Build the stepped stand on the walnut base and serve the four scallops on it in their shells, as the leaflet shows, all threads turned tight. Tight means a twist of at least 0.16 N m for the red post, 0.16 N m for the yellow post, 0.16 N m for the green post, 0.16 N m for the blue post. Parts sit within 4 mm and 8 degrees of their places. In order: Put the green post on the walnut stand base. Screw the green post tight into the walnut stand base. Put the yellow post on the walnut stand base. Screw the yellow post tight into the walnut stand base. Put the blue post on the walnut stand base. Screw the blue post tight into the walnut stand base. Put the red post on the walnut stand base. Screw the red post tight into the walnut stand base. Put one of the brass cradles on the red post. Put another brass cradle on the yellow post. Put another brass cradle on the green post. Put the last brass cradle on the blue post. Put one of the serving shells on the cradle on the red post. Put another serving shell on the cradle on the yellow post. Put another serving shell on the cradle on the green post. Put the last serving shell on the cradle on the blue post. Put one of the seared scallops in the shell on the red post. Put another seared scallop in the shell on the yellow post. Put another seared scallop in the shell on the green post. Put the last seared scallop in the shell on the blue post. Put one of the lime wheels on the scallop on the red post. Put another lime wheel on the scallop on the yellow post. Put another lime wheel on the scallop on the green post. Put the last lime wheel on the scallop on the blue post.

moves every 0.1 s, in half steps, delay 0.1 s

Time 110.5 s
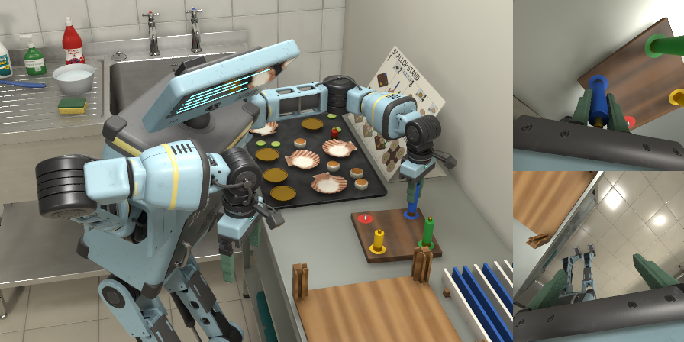C534 R486731511500600499458499409110e413669489 L601781634500600500434500425023e553731693

L500500500500500500510
L500500500500500500509
hold
hold
L500500500500492500500
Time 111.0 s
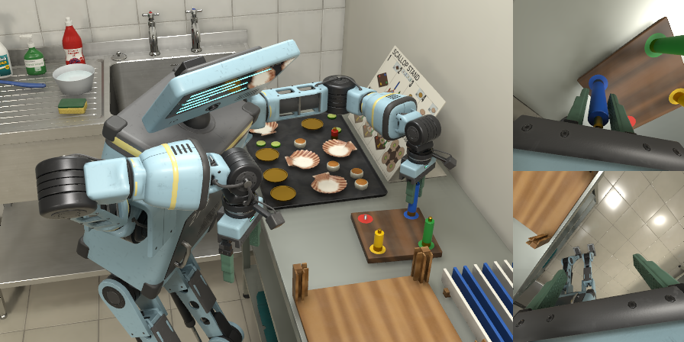C534 R486731511500600499458499409110e413669489 L601781634500600500434500425032e553731693

L500500500500452500500
L500500500500412500500e499496502
L500500500500394500500
L500500500500390500500
L500500500500390500500
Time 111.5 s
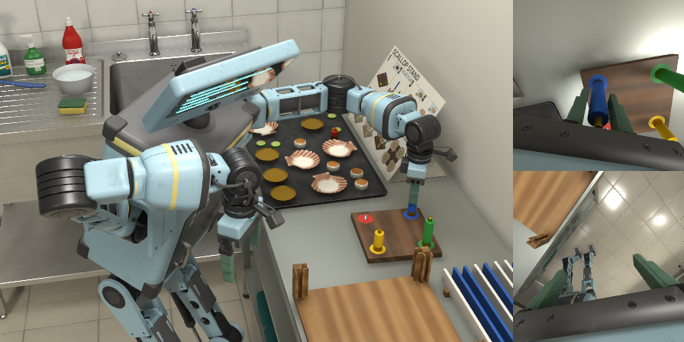C534 R486731511500600499458499409110e413668489 L602781634500600500483500401032e553730693

L500500500500388500500e499498502
L500500500499388502500
L500500500500388500500
L499500502500388500500e499500502
L500500500500390500500
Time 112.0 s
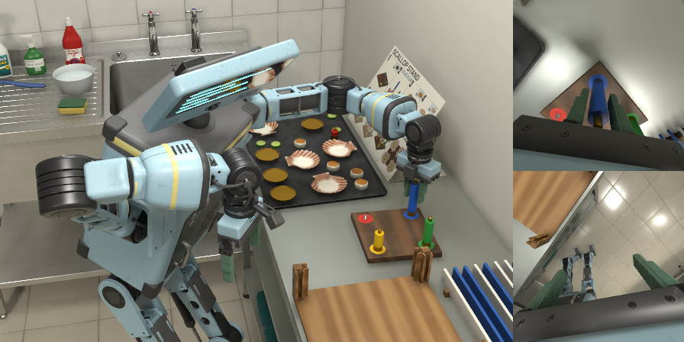C534 R486731511500600499458499409110e413668489 L602781634500600500577500436032e553731693

L500500500500390500500
L498502499499388502500e500500500
L500498500499390502500
L500498500500390500500
L500502500500388500500
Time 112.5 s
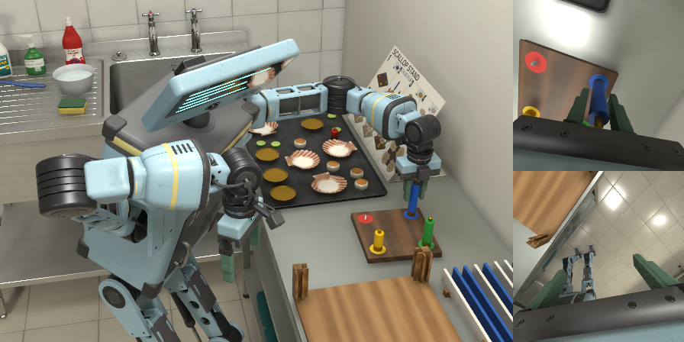C534 R486731511500600499458499409110e413668489 L601781634500600500597500523032e553731693

L500500500500390500500e500498500
L500500500500390500500
L500500500500390500500
L500502500499390502500
L500500500499388502500e500498500
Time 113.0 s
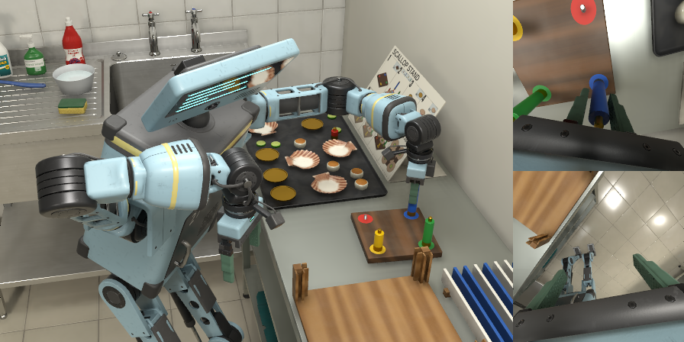C534 R486731511500600499458499409110e413668489 L601781634500600500519500598032e553732693

L500498500500390500500
L500498500500390500500
L500502500499390502500
L500500500500396500500e500498503
L500500500500434500500
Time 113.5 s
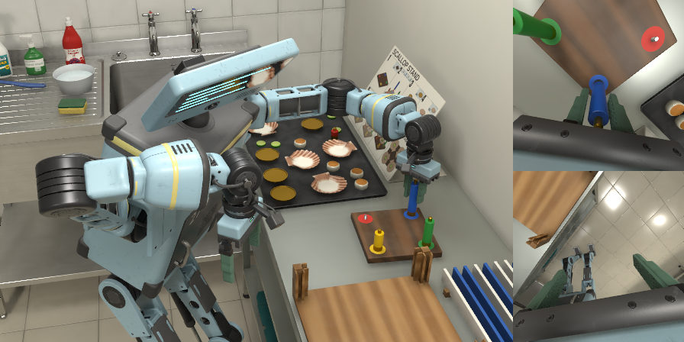C534 R486732511500600499458499409110e413668489 L601781634500600500425500566032e553733693

L500500500500476500500
L500498500
L500500500500502500481
hold
L500500500500500500500
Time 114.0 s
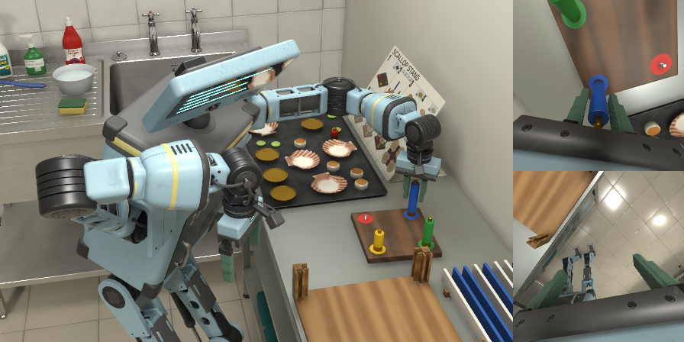C534 R486731511500600499458499409110e413669489 L601781634500600500409500542032e553732693

hold
L500500500500508500500
L500500500500546500500
L500500500500588500500
L500500500500606500500
